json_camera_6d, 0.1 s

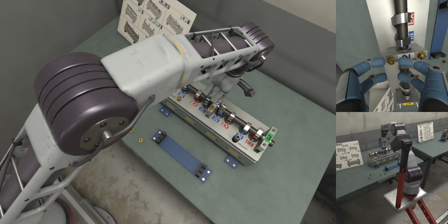R 176 -70 674, -6 34 94, -74 62 -27, 24, tips 18 -20 131, 18 20 131, -18 19 130, -18 -19 130. Base. Camera 1639, -1 -42 -91
{"arm": {"position": [0.176, -0.070, 0.674], "rotation": [0.671, 0.710, -0.215, -0.739, 0.615, -0.273], "gripper": 0.024, "thumb": [0.018, -0.020, 0.131], "index": [0.018, 0.020, 0.131], "middle": [-0.018, 0.019, 0.130], "ring": [-0.018, -0.019, 0.130]}, "base": [0.000, 0.000, 0.000]}

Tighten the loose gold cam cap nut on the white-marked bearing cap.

{"arm": {"position": [0.174, -0.068, 0.671], "rotation": [0.808, 0.571, -0.143, -0.583, 0.741, -0.333], "gripper": 0.024, "thumb": [0.018, -0.020, 0.131], "index": [0.018, 0.020, 0.131], "middle": [-0.018, 0.018, 0.130], "ring": [-0.018, -0.018, 0.130]}, "base": [0.000, 0.000, 0.000]}
